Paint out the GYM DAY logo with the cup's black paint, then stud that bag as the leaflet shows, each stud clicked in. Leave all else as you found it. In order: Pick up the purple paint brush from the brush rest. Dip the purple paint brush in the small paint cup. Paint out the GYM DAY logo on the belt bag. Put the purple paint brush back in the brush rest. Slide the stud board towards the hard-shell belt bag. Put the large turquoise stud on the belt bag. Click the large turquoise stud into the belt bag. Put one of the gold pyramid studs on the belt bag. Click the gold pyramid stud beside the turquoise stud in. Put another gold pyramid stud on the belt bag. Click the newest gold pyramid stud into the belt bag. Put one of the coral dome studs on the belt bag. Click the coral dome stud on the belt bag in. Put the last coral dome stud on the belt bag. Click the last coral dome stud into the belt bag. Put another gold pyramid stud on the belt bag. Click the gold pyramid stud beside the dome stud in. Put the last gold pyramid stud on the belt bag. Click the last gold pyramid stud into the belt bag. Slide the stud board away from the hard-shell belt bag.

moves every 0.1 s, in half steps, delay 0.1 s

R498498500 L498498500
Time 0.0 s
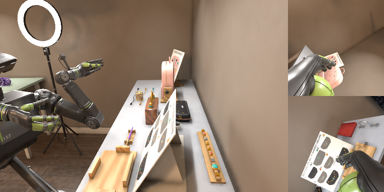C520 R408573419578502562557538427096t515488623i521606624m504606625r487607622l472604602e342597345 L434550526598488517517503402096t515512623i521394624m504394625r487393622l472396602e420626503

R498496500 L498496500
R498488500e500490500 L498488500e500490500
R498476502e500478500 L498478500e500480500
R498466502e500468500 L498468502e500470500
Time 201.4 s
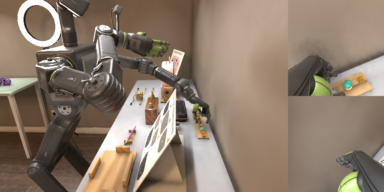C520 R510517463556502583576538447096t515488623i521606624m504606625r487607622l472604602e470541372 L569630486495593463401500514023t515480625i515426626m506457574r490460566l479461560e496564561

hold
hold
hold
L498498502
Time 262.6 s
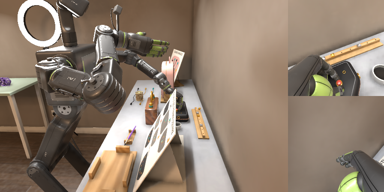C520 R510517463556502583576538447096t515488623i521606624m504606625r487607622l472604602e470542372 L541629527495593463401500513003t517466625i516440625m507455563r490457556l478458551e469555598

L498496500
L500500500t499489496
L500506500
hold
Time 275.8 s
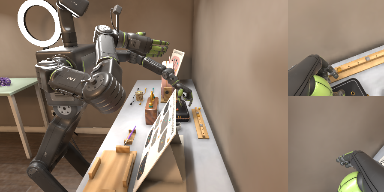C520 R510517463556502583576538447096t515488623i521606624m504606625r487607622l472604602e470542372 L561622526495593463401499512016t515475624i515431625m507457574r490459566l479461560e481553589

L564520499
L540536499
L520538500
L510528500
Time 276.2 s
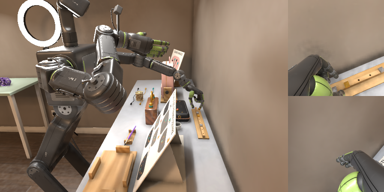C520 R510517463556502583576538447096t515488623i521606624m504606625r487607622l472604602e470541372 L573628526494593463401500514016t515475624i515431625m507457574r490459566l479461560e487559579

L504512500
hold
L498498498
L498498498
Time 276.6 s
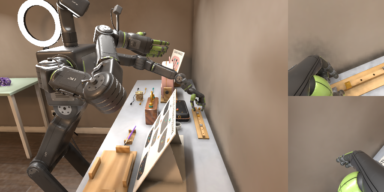C520 R510517463556502583576538447096t515488623i521606624m504606625r487607622l472604602e470541372 L575631526495593463401500514016t515475624i515431625m507457574r490459566l479461560e488561578

hold
L498498496
L496506484
L494514472
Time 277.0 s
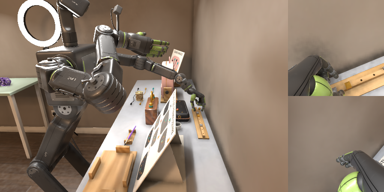C520 R510517463556502583576538448096t515488623i521606624m504606625r487607622l472604602e470541372 L575631526495593463401500513016t515475624i515431625m507457574r490459566l479461560e488561578

L494518472
L496516480
L496516490e506504488
L496514496
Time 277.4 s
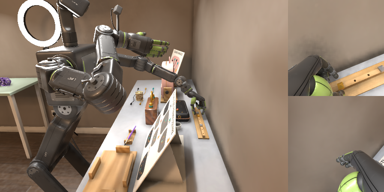C520 R510517463556502583576538447096t515488623i521606624m504606625r487607622l472604602e470541372 L574636520495593463401500514016t515475624i515431625m507457574r490459566l479461560e489563574

L498506500
hold
hold
hold
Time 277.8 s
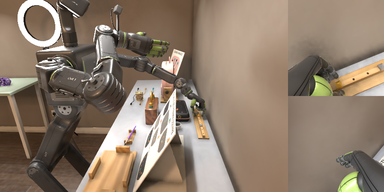C520 R510517463556502583576538447096t515488623i521606624m504606625r487607622l472604602e470541372 L574637520495593463401500514016t515475624i515431625m507457574r490459566l479461560e489563574

Lt500495500i500505500
hold
Lt500495500i500505500
Lt500496500i500505500
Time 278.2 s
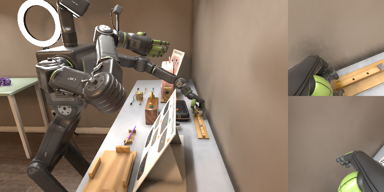C520 R510517463556502583576538447096t515488623i521606624m504606625r487607622l472604602e470541372 L574637520495593463401500514010t515471624i515435625m507457574r490459566l479461560e489563574

Lt500496500i500505500
Lt500496500i500505500
Lt500495500i501505500
Lt500497499i500503499
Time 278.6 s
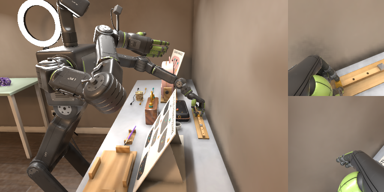C520 R510517463556502583576538447096t515488623i521606624m504606625r487607622l472604602e470541372 L574637520495593463401500514004t515468625i515440626m507457574r490459566l479461560e489563574

Lt500493497i501507497m500500498r500500498l500500498
Lt501489496i502511496m500500497r500500497
L496488498m500500497l501500497
L494468498t501489497m500500497r499500497
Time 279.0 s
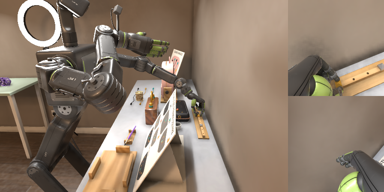C520 R510517463556502583576538447096t515488623i521606624m504606625r487607622l472604602e470541372 L574637520495593463401500514003t515467624i516441625m507457572r491459564l479461558e489563574

L486446502m500500497l501500497
L476430502m500500497r500500497
L454434507i501511496m500500497l500500498
L430454511500498500500m500500497r500499497l500500498
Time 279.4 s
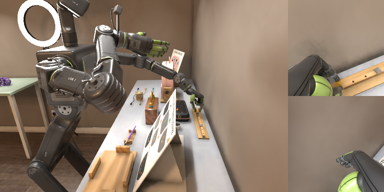C520 R510517463556502583576538448096t515488623i521606624m504606625r487607622l472604602e470541372 L571626521496593463401501513002t515466624i516441625m507456569r490459560l479461555e486555583

L414476515500496502500
L414490515500494502500t502489497m500500497r500499497l500499498
L430502511
L454514505
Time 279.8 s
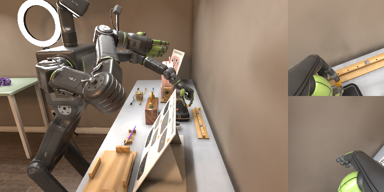C520 R510517463556502583576538448096t515488623i521606624m504606625r487607622l472604602e470542372 L554621525497593463400500509003t515467624i516442625m507456565r490458557l479460552e475552594

L478514500m500499498r499499499l500499499
Le498496502
hold
L498496498
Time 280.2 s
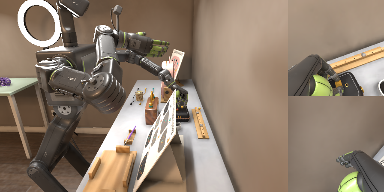C520 R510517463556502583576538447096t515488623i521606624m504606625r487607622l472604602e470542372 L550623525496593463400500510003t515467624i516442625m507455563r490458556l478459551e474552595

hold
L496502494
L500506486500498500500
L502510480
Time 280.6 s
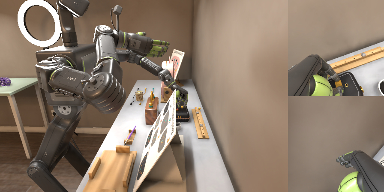C520 R510517463556502583576538447096t515488623i521606624m504606625r487607622l472604602e470542372 L549624525496593463400500510003t515467624i516442625m507455563r490458556l478459551e474552595

L500512478
L498512482
L498510492
L498508496
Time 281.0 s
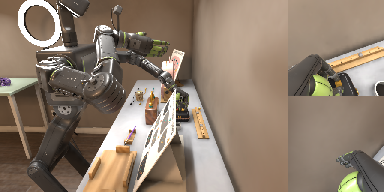C520 R510517463556502583576538447096t515488623i521606624m504606625r487607622l472604602e470542372 L550627521496593463400500509003t515467624i516442625m507455563r490458556l478459551e476555593

L498508498
L498506498
L498504500
hold
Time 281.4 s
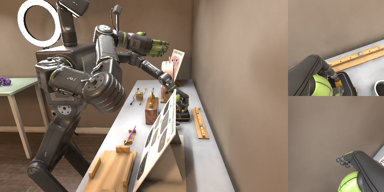C520 R510517463556502583576538447096t515488623i521606624m504606625r487607622l472604602e470541372 L550628521497593462400500509003t516467624i516442625m507455563r490458556l478459551e476556592

hold
hold
Lt500495499i501505499
L498500498t500501500i500501500
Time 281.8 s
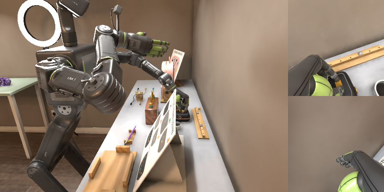C520 R510517463556502583576538447096t515488623i521606624m504606625r487607622l472604602e470542372 L550629521497593462400500509003t516466624i516442625m507455563r490458556l478459551e476556592

Lt500502500i500498500
Lt500504500i499496500
hold
Lt500503500
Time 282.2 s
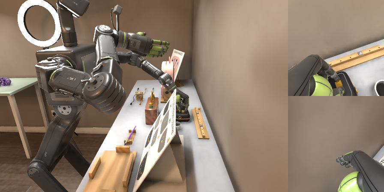C520 R510517463556502583576538447096t515488623i521606624m504606625r487607622l472604602e470542372 L550629521496593462400500509006t516468624i516439625m507455563r490458556l478459551e477556592

Li500498500
Lt500502500
L498494500
L498484498
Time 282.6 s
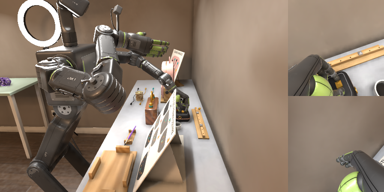C520 R510517463556502583576538447096t515488623i521606624m504606625r487607622l472604602e470542372 L550629521496593462400500509010t516471624i515437625m507455563r490458556l478459551e476556592

L498476498m500500501r500500501l500500501
L498476498t499500500i500499500m500501505r500500503l500500503
L498484498t499499500m500501504r500501503l500501503
Lm499501507r500502507l501502505
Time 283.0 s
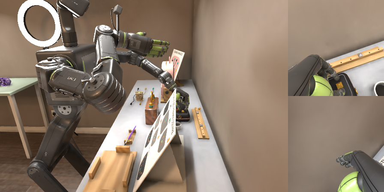C520 R510517463556502583576538447096t515488623i521606624m504606625r487607622l472604602e470541372 L550625521497593463400500509011t516472624i515436625m507456566r490458558l478459553e476554593

L498496498l501501504
Lm500499504
Lm500500502r500500502l500500502
Lt499496500i500505500m500500503r500500502l500501502
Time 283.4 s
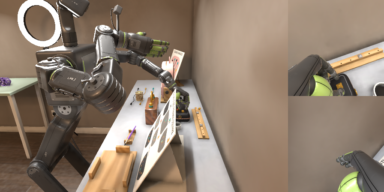C520 R510517463556502583576538447096t515488623i521606624m504606625r487607622l472604602e470541372 L550625521497593463400500509010t515471624i515435625m506456571r490460564l478460558e476554593

hold
Lt500496500i500505500l501500501
Lt500496500i500505500
Lt500496500i500505500
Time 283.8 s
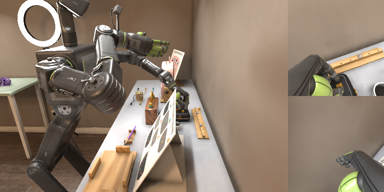C520 R510517463556502583576538447096t515488623i521606624m504606625r487607622l472604602e470541372 L550625521497593462400500509004t515467624i516440626m506457574r490460566l478461559e476554593

Lt500496500i501506500
Lt500496500i501506500
Lt500496500
Lt500496500i500503499
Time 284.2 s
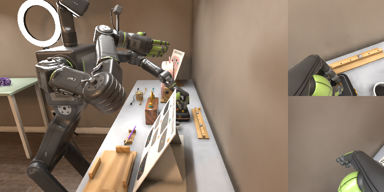C520 R510517463556502583576538447096t515488623i521606624m504606625r487607622l472604602e470541372 L550625521497593462400500509000t515462624i516446626m506457574r490460566l479461560e476554593

L498498498t500496500
Lt500495498i501507498
Li501506498m500500497r500500497l500500498
Ll500500497
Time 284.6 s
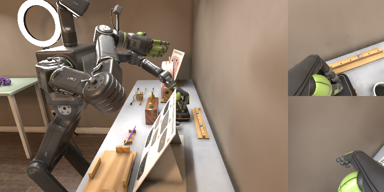C520 R510517463556502583576538447096t515488623i521606624m504606625r487607622l472604602e470541372 L550625520497593462400500509000t515460624i517448626m506457574r490460566l479461559e476554593

L498498498m500500497r500500497
L498502498t501494499i500501500r500499498l500499499
L498510498i500501500r500499499
L498516498t500495499i500501500
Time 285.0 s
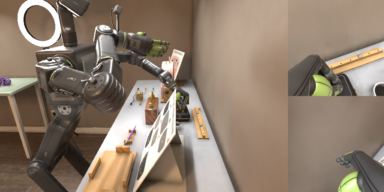C520 R510517463556502583576538447096t515488623i521606624m504606625r487607622l472604602e470541372 L550625520497593462400500509000t515462625i517450625m506457570r490459562l478460557e476555592

L498518500t501490497i501509497
L498526502
L498532502
L496534502
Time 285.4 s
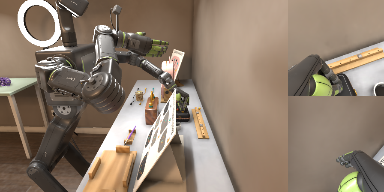C520 R509517463556502583576538448096t515488623i521606624m504606625r487607622l472604602e470542372 L550626520498592461400501509000t515462625i517453624m506457570r490459562l478460557e477556592

hold
hold
L494516502t500492498i501504499e504496498
L494496502t500497499i500501499
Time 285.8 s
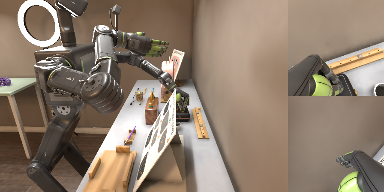C520 R509517463556502583576538448096t515488623i521606624m504606625r487607622l472604602e470542372 L550626520498592461400501509000t515463625i517453624m506457570r490459562l478460557e477555592

L498480502504500502500t500502500i500499500
L504466506504500500500t500504500i499498501
L522468520512502498500t500513499i498484501m500500502r500500502l500500501
L540484535522504498500i498481501m500500503l500500502
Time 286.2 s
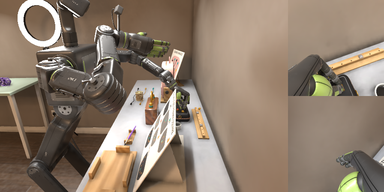C520 R511518463556502583576538447096t515488623i521606624m504606625r487607622l472604602e470542372 L552622522497594465400500509000t515465625i517450625m506457570r490459562l478460557e477552592

L559494547528504498500t500507500i499486500r500500502l501501502
L571498557532502496500m500500502r500500502
L575500559534502496500
L569506557532504496500r500501501l500500501e535494460
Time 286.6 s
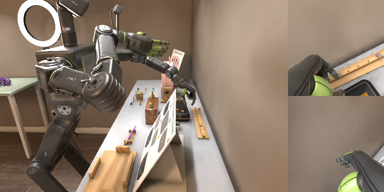C520 R510517463556502583576538447096t515488623i521606624m504606625r487607622l472604602e470541372 L564622532498598483401500511014t515475625i516434625m506457574r490459565l479461559e482550588

L551524543522502498500e529504462
L534540530512500498500e522518466
L518542518
L510530510
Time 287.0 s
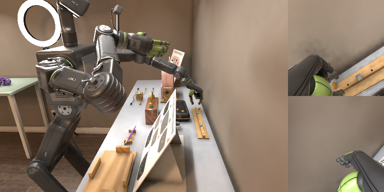C520 R510517463556502583576538447096t515488623i521606624m504606625r487607622l472604602e470541372 L577629543499600500401499513014t515474625i516433625m506457574r490460566l478461560e489552579

L504514504
L500502500500500498500
hold
hold
